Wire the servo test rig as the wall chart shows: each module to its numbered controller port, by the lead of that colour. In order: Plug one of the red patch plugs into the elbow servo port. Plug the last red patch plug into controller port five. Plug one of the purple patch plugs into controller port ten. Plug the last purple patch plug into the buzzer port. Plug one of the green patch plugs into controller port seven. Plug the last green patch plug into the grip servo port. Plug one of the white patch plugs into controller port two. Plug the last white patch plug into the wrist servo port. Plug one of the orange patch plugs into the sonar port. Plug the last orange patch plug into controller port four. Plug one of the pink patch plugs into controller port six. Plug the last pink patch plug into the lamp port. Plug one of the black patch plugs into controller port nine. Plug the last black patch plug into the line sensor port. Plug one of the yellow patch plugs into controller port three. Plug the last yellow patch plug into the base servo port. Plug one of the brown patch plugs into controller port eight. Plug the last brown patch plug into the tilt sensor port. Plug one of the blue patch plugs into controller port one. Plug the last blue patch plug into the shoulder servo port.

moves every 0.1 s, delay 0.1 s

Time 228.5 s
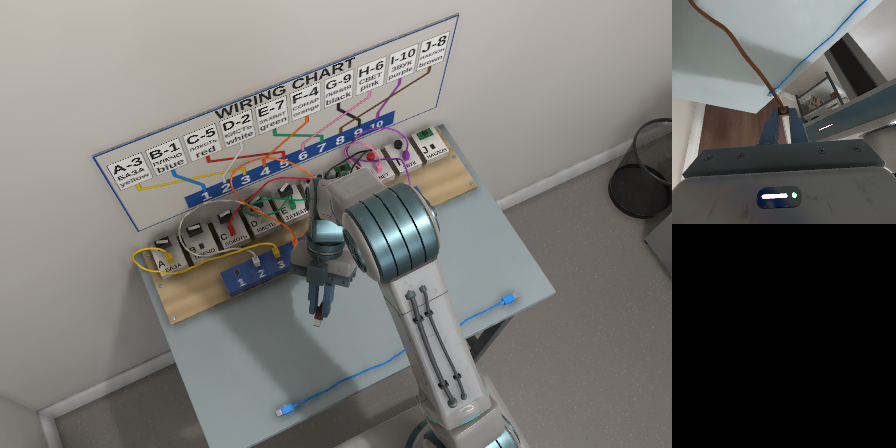C565 R497793353494583445593485468014e520675332

R528487549511507492500
R529494551512507492500
R529498552512506492500
R530499552512506492500
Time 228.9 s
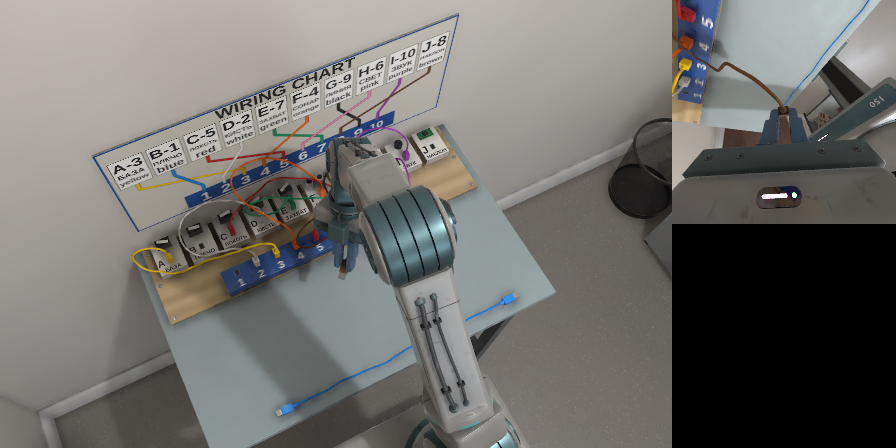C565 R509787374499592460587481455014e522676333

R530500553513507492500
R530500552513507492500
R530499552512507492500
R531499552512506492500
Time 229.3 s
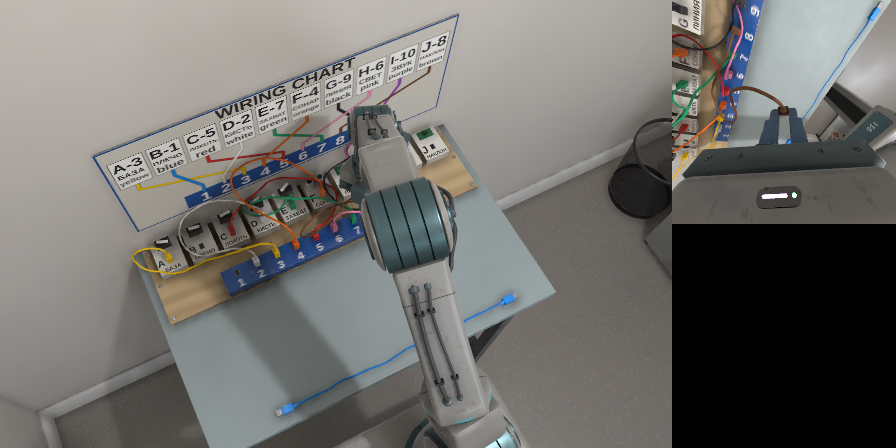C565 R522787396507597476580480443014e522680339

R531499552513506492500
R530499552513507492500
R530499552512507492500
R531499553512507492500
